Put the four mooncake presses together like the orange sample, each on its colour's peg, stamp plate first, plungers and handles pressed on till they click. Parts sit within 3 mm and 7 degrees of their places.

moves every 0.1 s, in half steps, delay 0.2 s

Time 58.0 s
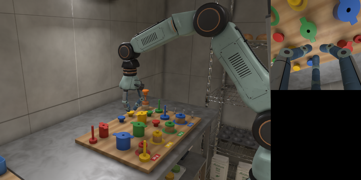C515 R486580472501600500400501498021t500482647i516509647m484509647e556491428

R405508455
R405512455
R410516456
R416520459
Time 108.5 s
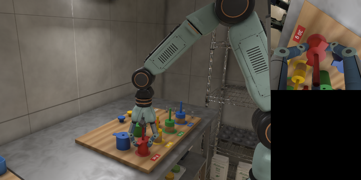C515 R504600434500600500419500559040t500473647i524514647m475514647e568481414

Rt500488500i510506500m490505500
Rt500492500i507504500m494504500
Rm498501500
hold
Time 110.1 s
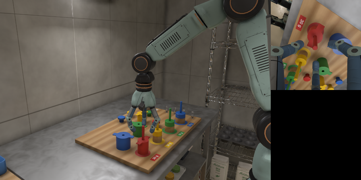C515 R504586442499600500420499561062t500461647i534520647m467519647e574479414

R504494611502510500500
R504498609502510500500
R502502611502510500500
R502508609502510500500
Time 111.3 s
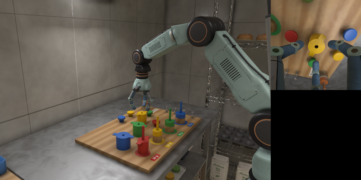C515 R506591506500600500434500575062t500461647i534520647m467519647e559498443

hold
hold
hold
R500510500500498500500
R500520500
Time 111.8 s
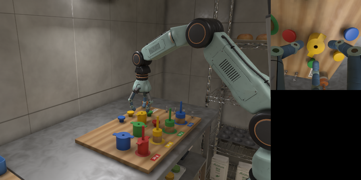C515 R505592506500600500434500575062t500461647i534520647m467519647e558499444

R500530500500498500500
R500534500
R500530500
R500518500
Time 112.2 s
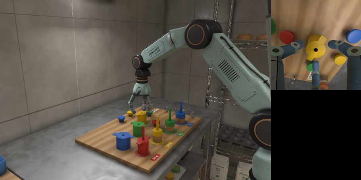C515 R505598506500600500433500574062t500461647i534520647m467519647e557501445

R500508500
hold
hold
hold
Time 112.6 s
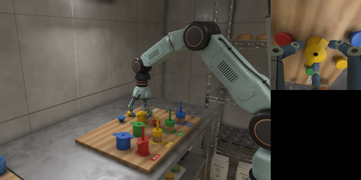C515 R505600506500600500433500574062t500461647i534520647m467519647e557501446

Rt500506500i496497500m504498500
hold
Rt500506500m504498500
Rt500506500i496498500m504497500
Rt500506500i496498500m504497500
Rt500506500i496498500m504498500
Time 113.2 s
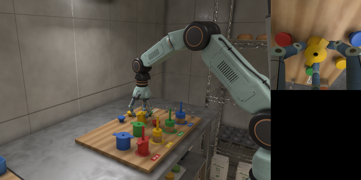C515 R505600506500600500433500574053t500467647i530517646m470517647e557501446

Rt500501500i496498500m501500500
Rt500503499i497498499m504498499
Rt500508497i491494497m510493497
Rt500514495i485491494m516490494
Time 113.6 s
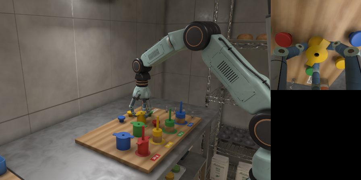C515 R505600506500600500433500574046t500471647i528516647m472516647e557501446

R500492500t500515494i483490493m517489492
R500478500
R501456494500498500500m516490493
R506430485500494500500
R509412470500492500500
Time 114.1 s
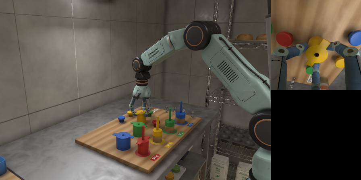C515 R505598506500600500433500574043t500472646i526516646m474515646e557501445

R514408451500490500500
R520418434500490500500
R524428421500490498500
R526440411500488498500
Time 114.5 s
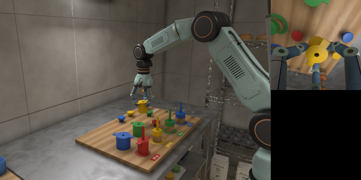C515 R507581500500600500429499570043t500472646i526516646m474515646e563492437

R527452404498488500500
R528466400498488500500
R530478396498488498500
R527498404500490498500
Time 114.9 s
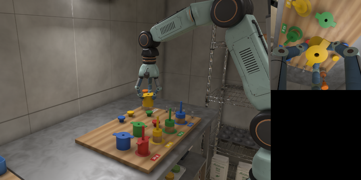C515 R514567479499600501423499563043t500472646i526516646m474515646e577479419

R523520417500494498500
R517546441498496500500
R508570472
R501574494
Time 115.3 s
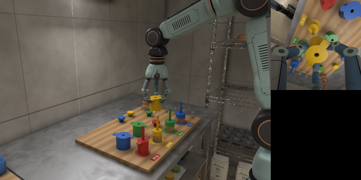C515 R519567461500600501419499559043t500472646i526516646m474515646e585475411

R500556500
R502532500
R502512500500498500500
hold
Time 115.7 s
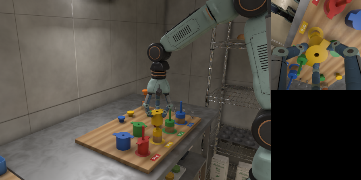C515 R520581458500600500419500558043t500472646i526516646m474515646e582476412

hold
hold
R502502500
R504504499
R502506500
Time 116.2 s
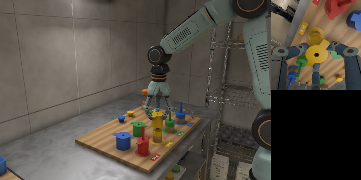C515 R520582458500600500418500557043t500472646i526516646m474515646e582476413

R500508500
R500510500
R500510500
R500508500
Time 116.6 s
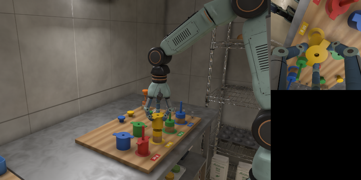C515 R521584458500600500418500557043t500472646i526516646m474515646e581476413

R500508500
hold
hold
hold
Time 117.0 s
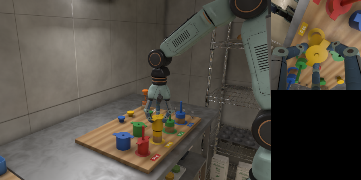C515 R521586458500600500418500557043t500472646i526516646m474515646e581477414

R500510500
R500522500
R500536500t500513495i484489493m515489493
R500544500
R500544500
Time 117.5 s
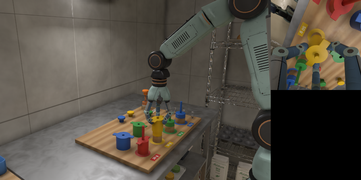C515 R521589458500600500418500557043t500472646i526516646m474515646e578477415

R500540500
R500528500
R500516500
R500506500
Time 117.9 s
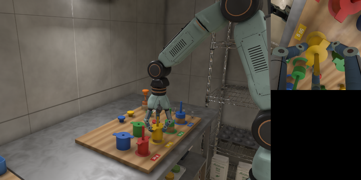C515 R521598457500600500418500557043t500472646i526515646m474515646e574479418

hold
hold
Rt500510496i488492495m512492495
Rt500503499i496497499m504497499
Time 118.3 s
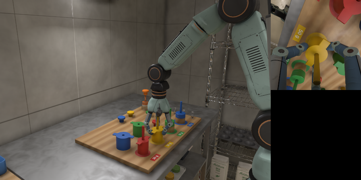C515 R521599458500600500418500557043t500472646i526515646m474515646e574480418

Rt500499500i501501500m499501500
Rt500497500i503502500m497502500
Rt500496500i504503500m496502500
Rt500487500i510506500m490506500
Rt500489500i507504500m493504500
Rt500493500
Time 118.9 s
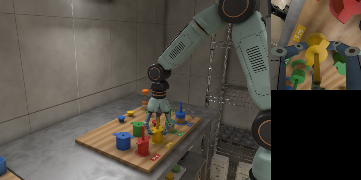C515 R521599458500600500418500557052t500468647i530517646m470517646e574480418

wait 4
R500498500
R500488500
R500472500
R498444500500504500500
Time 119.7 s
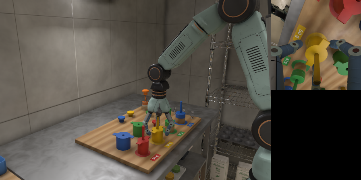C515 R521599458500600500418500557067t500459647i536521646m464520647e574480418

R496422503500508500500
R487410510500518500500
R473410521500528498500
R451430534500532498500
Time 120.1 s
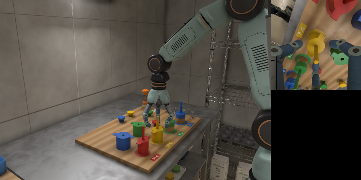C515 R520588458500600500420499560067t500459647i536521646m464520647e579477414

R435460547500534500500
R431508550500536500500
R439548546500534500500
R457574533500530500500
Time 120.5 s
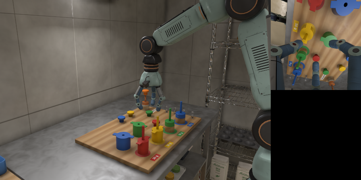C515 R511573464500600500435500576067t500459647i536521646m464520647e576478416

R475580520500526502500
R489564508502518502500
R496540503502510500500
R500520500
